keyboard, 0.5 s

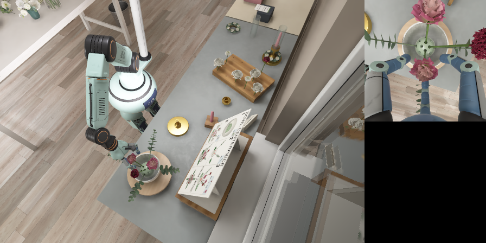R -320 1040 390, 34 94 -9, -60 14 -78, 69, tips 0 -43 147, 37 21 147, -37 21 146. Base. Camera 1236, -6 87 50, 100 7 0

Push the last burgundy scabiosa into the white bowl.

> a4 r11 w1 z3
